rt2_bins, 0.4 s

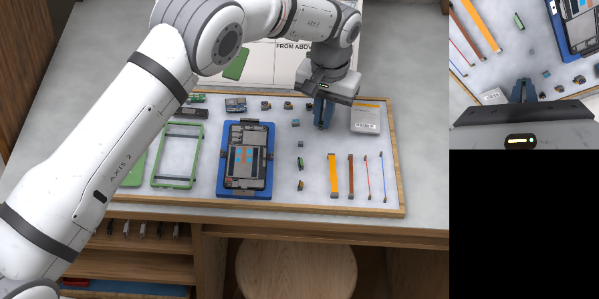R 655 -342 36, 0 0 -100, 25 97 0, 8. Base. Camera -281 -346 912, 68 14 -72, 19 -98 -1

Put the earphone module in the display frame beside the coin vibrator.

0 123 132 140 128 128 132 255 128 128 128
